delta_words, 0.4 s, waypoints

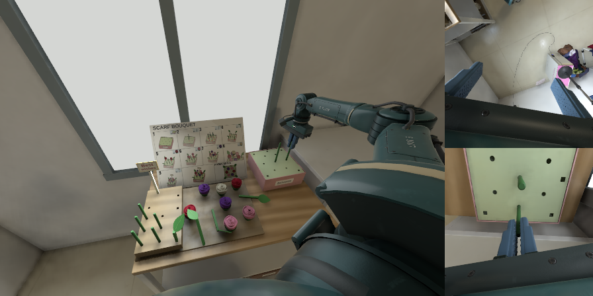R 319 428 586, 0 100 0, -48 0 88, 7. L -413 236 -88, 1 100 0, -44 1 -90, 110. Base. Head -36 37. Camera 595, 0 60 80, 100 0 0

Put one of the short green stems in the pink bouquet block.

R down 30 tipaway 0 close 7 L away 1 B500500500
